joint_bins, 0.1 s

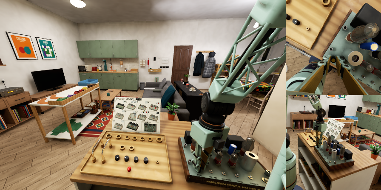R joints 32 2 145 0 33 -32, 331 -191 982, 0 0 -100, -1 -100 0, 23. Torso joints 15. Base. Head -17 20. Camera 69 183 1485, 90 -27 -34, -29 -96 0

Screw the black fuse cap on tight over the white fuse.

128 128 128 128 128 158 1 128 128 128 128 128 128
